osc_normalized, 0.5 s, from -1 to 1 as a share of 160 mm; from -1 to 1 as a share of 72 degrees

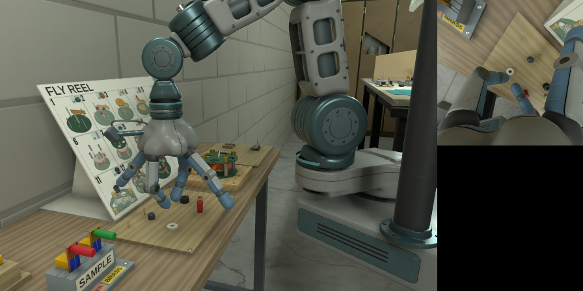R 276 415 63, 0 -1 -100, 41 -91 1, 12, tips 0 -16 155, 123 0 139, 0 15 154, -122 0 139. Base. Camera -233 713 317, 75 -62 -25, -64 -77 -1

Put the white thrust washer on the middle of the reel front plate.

[0.001, 0.001, -0.024, 0.000, 0.000, 0.000, 0.73, 0.000, -0.035, 0.019, 0.007, 0.000, -0.005, 0.000, 0.046, 0.027, -0.008, 0.000, -0.007, 0.000, 0.000, 0.000]
